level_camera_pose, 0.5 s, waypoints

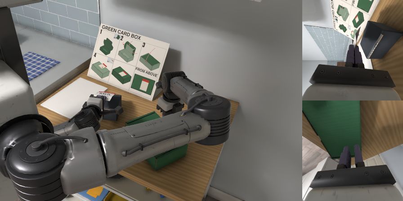R 115 691 777, 0 100 0, 81 0 59, 14. L -163 688 871, 13 14 98, -2 99 -14, 0. Base. Camera 838, 4 62 79, 100 -7 0
R529673444500600500581500559014 L459672468513514598498599486000 B500500500

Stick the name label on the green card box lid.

R528672444500600500537500593027 L476673456547514587493599488000
